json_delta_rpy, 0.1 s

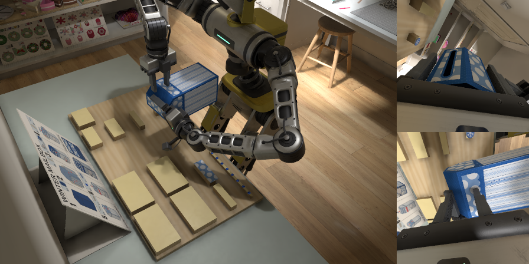R 387 21 255, -1 1 -100, -100 -10 1, 41. L 400 29 167, 10 -99 -1, 37 3 93, 100. Base. Camera 854 924 1018, -41 -59 -70, -83 56 2

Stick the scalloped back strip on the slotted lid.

{"right": {"position": {"x": -0.4, "y": -0.2, "z": 1.6}, "grip": 0.37}, "left": {"grip": 0.64}}
